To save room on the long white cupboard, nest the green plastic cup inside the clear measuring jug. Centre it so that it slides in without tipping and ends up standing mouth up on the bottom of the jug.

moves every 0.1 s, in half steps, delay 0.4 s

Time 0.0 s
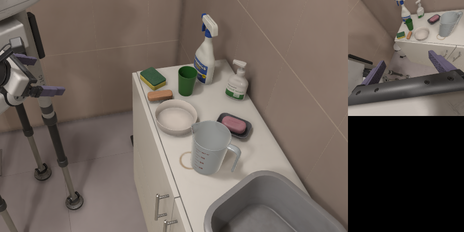C547 R433652423550560562570514430110e349688376

hold
R510504508
R523508523498502502500
R544516542496506504500
R562522558494508506500
R573528569492508506500
R579528573492508506500
R579530573494510504500e540430504
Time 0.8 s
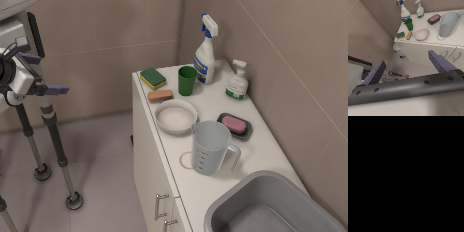C547 R436653426550561561569514429110e350687376

R579530573494510504500e542422510
R579532573492510504500
R581532573492510506500
R581532573494510506500e579422515
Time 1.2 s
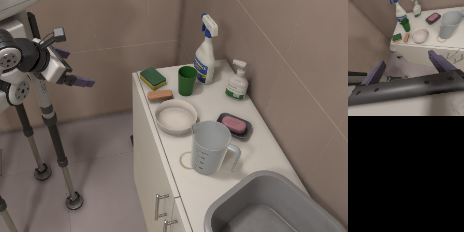C547 R451658439551566555565513425110e356677375

R579534573494510504460e604446508
R579534573492510504460e626466503
R579536573492510506460e640476509
R579536573494510506460e641484517
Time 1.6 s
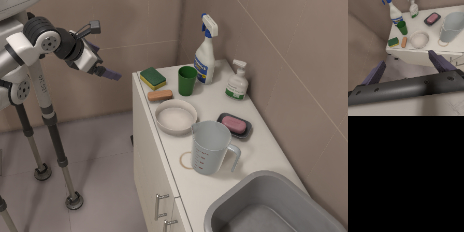C547 R465664452552570549560511421110e366660378

R579538571494510504460e641494525
R579538569492510504460e645506534
R579540569492510504460e647518542
R577544569492510506471e644530550
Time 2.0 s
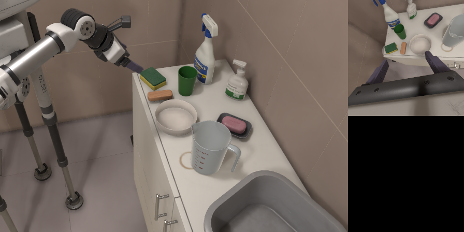C547 R482672469551575541554509416087e390651379

R577546569494510506500e640544557
R577550567494510506500e636556567
R578554565492510506500e619556571
R574558563492510506500e605554576
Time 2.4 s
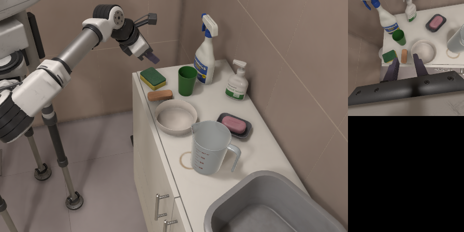C547 R498680483551579534548507412029e419651386

R572562561492510504500e585540577
R568568555492510504500
R562574546492510504500
R547570534494508504500
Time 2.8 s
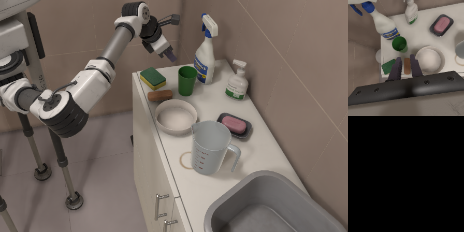C547 R511689495549582528543505410022e446661399

R531558519496506504500
R518536507
R506516502
hold
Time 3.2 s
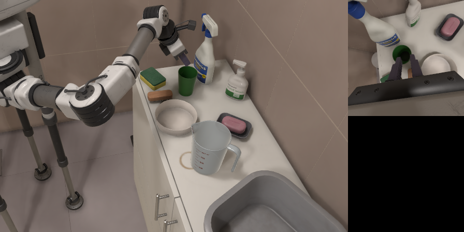C547 R526704508548586519536501407022e460667413

R500500500
hold
hold
R494510512
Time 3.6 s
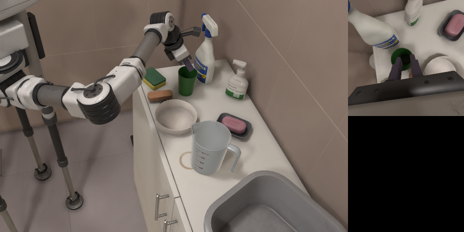C547 R529710510547587517534500406022e464670418

R489520522500498500500
R493536524
R501544516500498500500
R506546508500498500500
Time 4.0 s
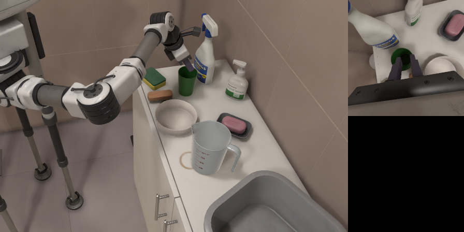C547 R529710510547587517534500406022e464670418

R508538504500498500500
R508528502500498500500
R506520502500498500520
R502512500
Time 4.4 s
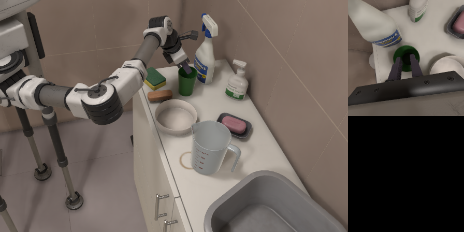C547 R528718514547587518536500407022e466672420

hold
R500500500
hold
hold
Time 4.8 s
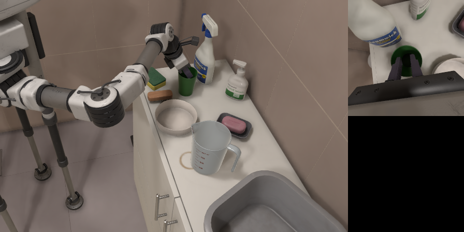C547 R529723514546587518537500407022e467675420

hold
hold
R500480498
R500456496
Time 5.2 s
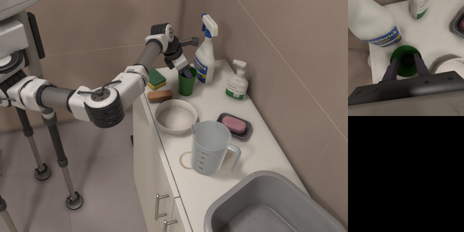C547 R529724515546587519537500407041e467676420

R501426486500502500500
R501408472500504500500
R504404454500506500500
R504410438500510500500
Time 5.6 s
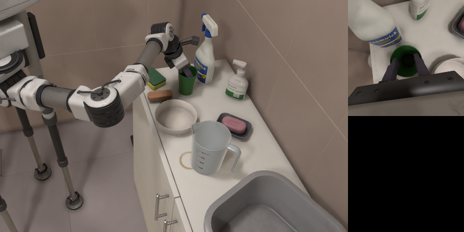C547 R529722514546587519537500407041e467675420

R507422422500512500500
R507432412500514500500
R508444402500518500500
R508454396500520500500e472506455
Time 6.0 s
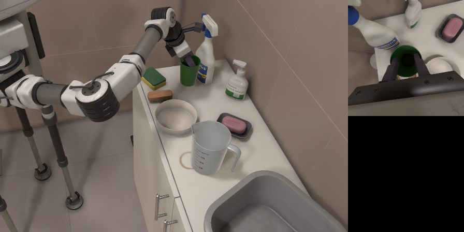C547 R530706509547587517535500406041e463668418

R508464392500520500500e478526453
R508474388500520500500e474520455
R508478388498520500500
R508482388500518500500
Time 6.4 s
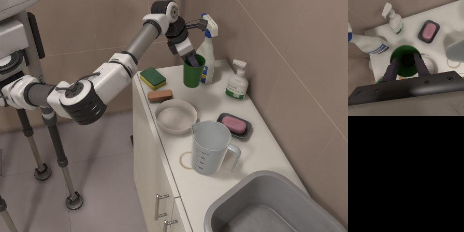C547 R532690489549587512523500403041e456662410

R508486388500516500500
R508492386500514500500
R508492390500512500500
R508496396500508500500
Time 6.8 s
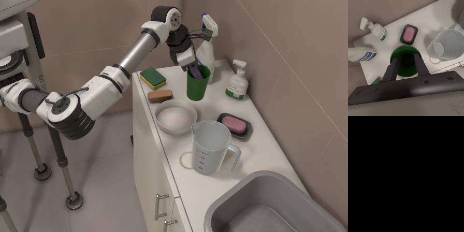C547 R533684467550587505510500400041e450665400

R505498420498504500500
R504500444
R501498472
R500500490500502500500
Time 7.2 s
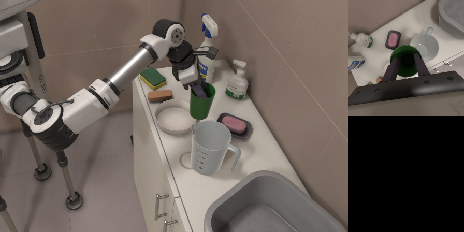C547 R535683444550587501501501400041e441666392

hold
hold
hold
R516506493
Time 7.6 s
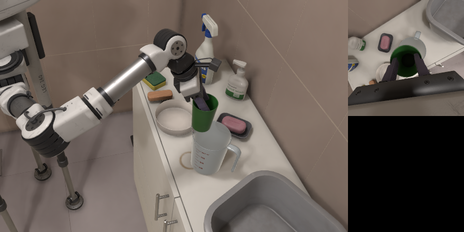C547 R536682434550587500500500400041e437667388

R533516483
R543540478
R541562480
R527580485e512546492
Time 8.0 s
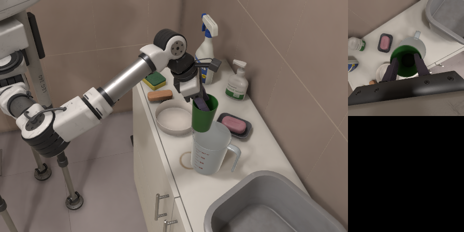C547 R536683434550587499499500400041e437667388

R514588493e505554486
R504588498
R500586498
R500576498
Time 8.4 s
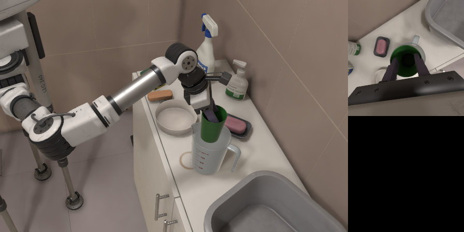C547 R545692430550587499499500400041e440671389

R500568500
R500556502
R498544500
R498534500
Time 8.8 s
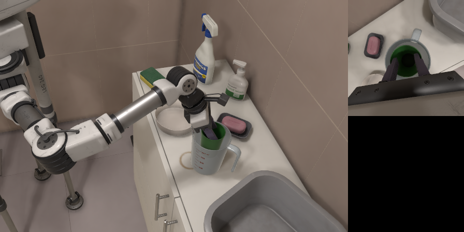C547 R545707430550586499499500400041e440681386

R500524500
R500514500
hold
hold
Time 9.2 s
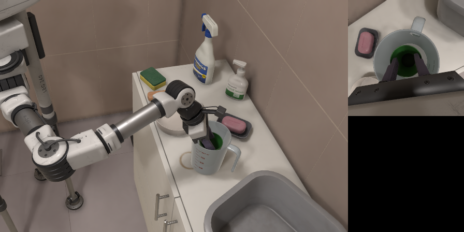C547 R545720430550586500499500400041e440687385

hold
R500504500500500502490
hold
hold
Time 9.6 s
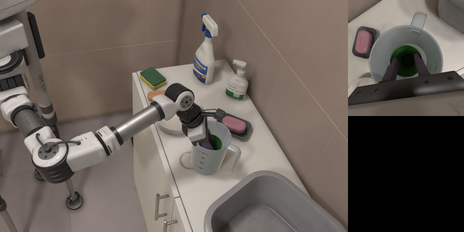C547 R545722430551586499499500400041e439688384

hold
hold
hold
R498490500
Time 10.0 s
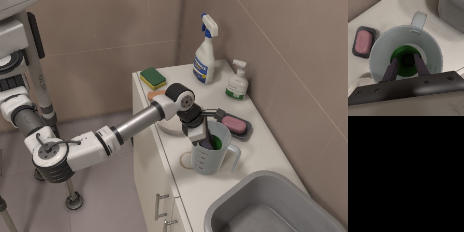C547 R545722430550587499499500400035e439688384

R494472500
R490448500500500498500
R484426499500500496500
R478410501500500490500
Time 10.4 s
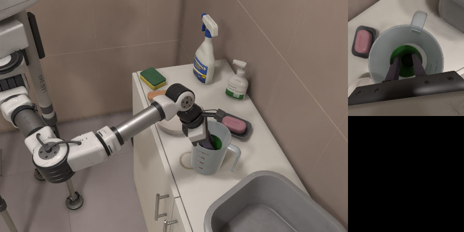C547 R545723430550587499499500400031e439688384

R472402501499500482500
R462404501499500474540
R450414502499498472540
R448432502501498476540
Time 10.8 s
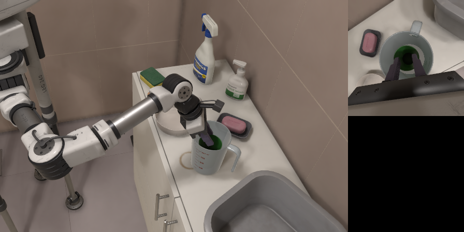C547 R543711429552586499499500400031e438684384

R458454500501500482540e457502478
R474474501500500490540e476508487
R490490502500500496540e492504496
R498498500500500498539
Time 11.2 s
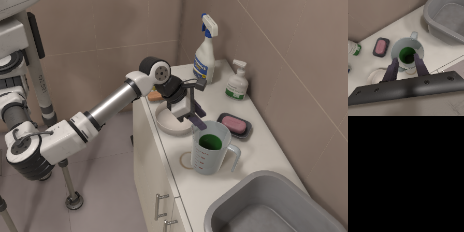C547 R536695430564577499499500400039e429678379

hold
hold
hold
hold
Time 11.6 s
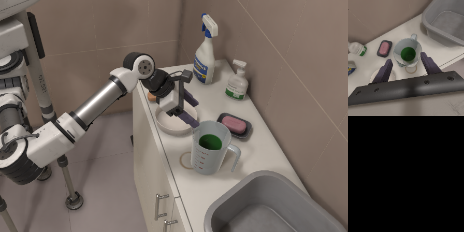C547 R529688430571571499499500400079e423678376

hold
hold
hold
hold
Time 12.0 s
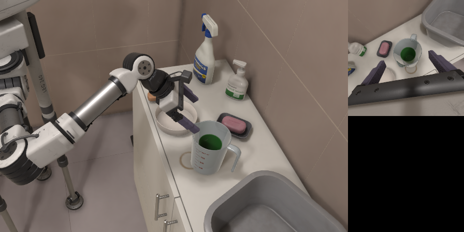C547 R529688430571570499499500400110e422678376

hold
hold
hold
hold
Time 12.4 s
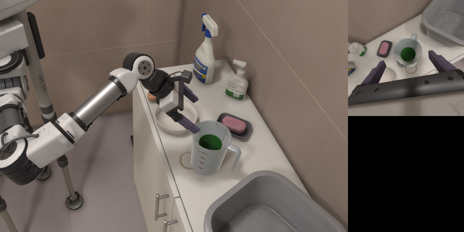C547 R529688430571570499499500400110e422678376

hold
hold
hold
hold
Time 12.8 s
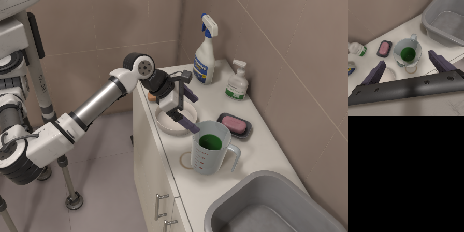C547 R529688430571570499499500400110e422678376

hold
hold
hold
hold
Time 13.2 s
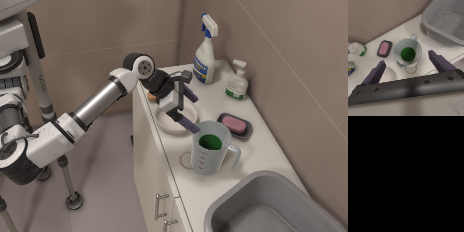C547 R529688430571570499499500400110e422678376

done
